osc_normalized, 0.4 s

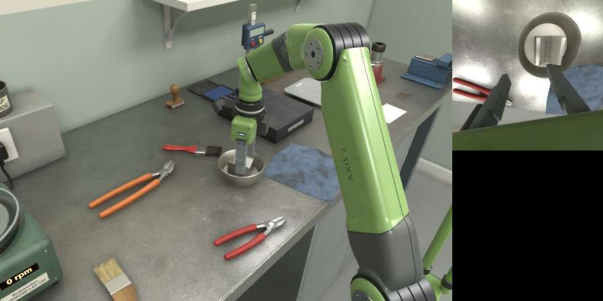R 413 -193 76, 1 0 -100, 43 -90 0, 65. Camera -26 359 603, 55 -61 -58, -72 -69 4

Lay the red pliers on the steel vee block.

[-0.376, 0.343, 0.009, 0.006, 0.004, 0.669, -0.34]
